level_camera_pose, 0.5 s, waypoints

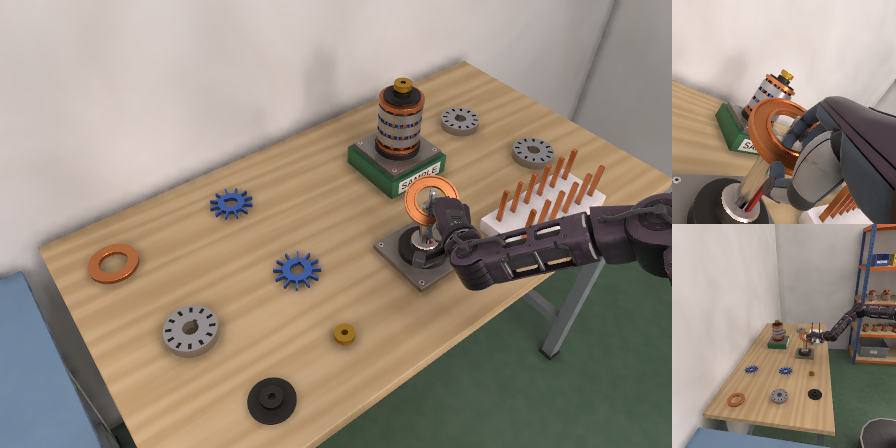R 176 748 731, -16 81 57, 3 -57 82, 9, tips 15 24 91, 15 53 93, 5 38 52, -8 36 47, -18 35 42. Base. Camera 891, 0 72 69, 100 0 0
R544687433484581557503443582009t500500500i500500500m500500500r500500500l500500500 B500500500

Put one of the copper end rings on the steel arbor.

R544703432484581557503443582000t502520488i505478483
